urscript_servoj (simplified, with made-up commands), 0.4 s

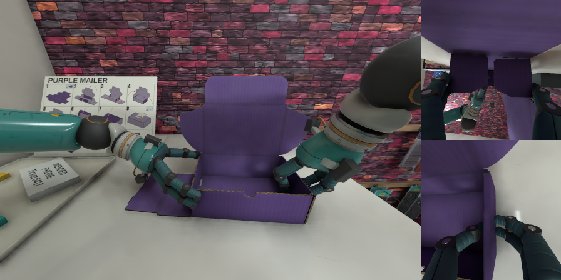R joints 72 63 -76 120 -122 65 -11, 452 -155 37, 34 15 -93, 3 -99 -14, 10, tips 0 -15 143, 12 13 145, -12 13 145. L joints 55 54 -63 88 -39 44 1, 464 52 56, -1 -92 -39, 100 -1 0, 126, tips 0 77 144, 12 -75 146, -12 -76 145. Torso joints 479. Base. Camera 200 7 250, 92 6 -39, 7 -100 0
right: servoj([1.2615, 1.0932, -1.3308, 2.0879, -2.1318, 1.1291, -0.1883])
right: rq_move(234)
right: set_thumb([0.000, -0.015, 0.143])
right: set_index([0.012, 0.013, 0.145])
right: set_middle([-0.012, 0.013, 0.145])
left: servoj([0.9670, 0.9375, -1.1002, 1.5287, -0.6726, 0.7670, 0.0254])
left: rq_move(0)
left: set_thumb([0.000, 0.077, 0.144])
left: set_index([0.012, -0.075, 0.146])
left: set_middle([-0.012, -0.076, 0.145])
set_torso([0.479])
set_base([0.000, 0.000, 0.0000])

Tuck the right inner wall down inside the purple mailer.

right: servoj([1.2177, 1.1476, -1.3080, 2.0910, -2.0967, 1.0128, -0.2502])
right: rq_move(255)
right: set_thumb([0.000, -0.013, 0.143])
right: set_index([0.012, 0.012, 0.146])
left: servoj([0.9673, 0.9268, -1.1028, 1.5192, -0.6733, 0.7697, 0.0222])
left: rq_move(24)
left: set_thumb([0.000, 0.045, 0.152])
left: set_index([0.012, -0.047, 0.151])
left: set_middle([-0.012, -0.050, 0.152])
set_base([0.000, 0.000, -0.0001])
